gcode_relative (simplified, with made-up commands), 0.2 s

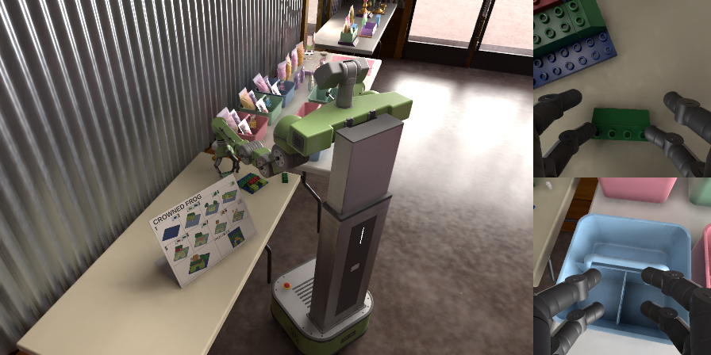R 541 -353 226, 45 47 -76, 72 -69 0, 36, tips 18 -26 147, 18 26 147, -18 26 147, -18 -26 147. L 596 218 39, -32 4 -95, 11 99 0, 75, tips 18 46 146, 18 -45 147, -18 -34 148, -18 31 145. Base. Camera -923 960 1279, 67 -43 -60, -54 -84 1

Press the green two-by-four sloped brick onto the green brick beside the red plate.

T1 G91 G1 X0.0 Y0.0 Z0.0 A0.0 B0.0 C0.0 S36.7
T2 G91 G1 X0.0 Y0.0 Z0.0 A0.0 B0.0 C0.0 S75.7
T2 M100 (middle) 0.0 1.6 0.2
